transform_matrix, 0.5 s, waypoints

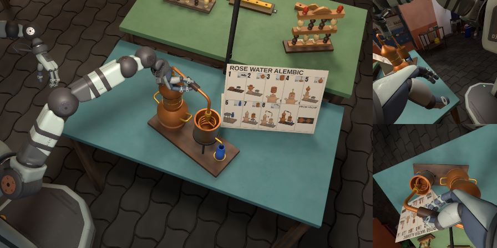R 671 -440 369, 58 -78 -24, -9 23 -97, 17, tips 13 21 105, 20 49 106, 5 52 105, -8 37 47. L 420 81 236, -50 -10 -86, -14 99 -3, 45, tips 13 -11 105, 20 -68 105, 5 -68 105, -8 -34 56. Base. Camera -2 -906 1427, 43 30 -85, 60 -80 1
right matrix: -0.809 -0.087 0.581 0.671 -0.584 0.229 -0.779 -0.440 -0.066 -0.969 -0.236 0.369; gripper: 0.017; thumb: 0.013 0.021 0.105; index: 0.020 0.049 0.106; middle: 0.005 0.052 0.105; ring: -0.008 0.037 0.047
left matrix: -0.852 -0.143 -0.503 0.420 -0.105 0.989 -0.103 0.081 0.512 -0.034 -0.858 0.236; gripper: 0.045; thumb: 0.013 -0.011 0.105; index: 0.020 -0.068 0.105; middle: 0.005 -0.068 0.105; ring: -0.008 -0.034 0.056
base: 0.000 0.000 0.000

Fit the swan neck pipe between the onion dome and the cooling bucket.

right matrix: -0.809 -0.089 0.581 0.665 -0.584 0.231 -0.778 -0.432 -0.065 -0.969 -0.239 0.371; gripper: 0.032; thumb: 0.013 0.014 0.104; index: 0.020 0.062 0.105; middle: 0.005 0.061 0.105; ring: -0.008 0.035 0.051
left matrix: -0.852 -0.143 -0.503 0.420 -0.106 0.989 -0.102 0.081 0.512 -0.033 -0.858 0.236; ring: -0.008 -0.034 0.055
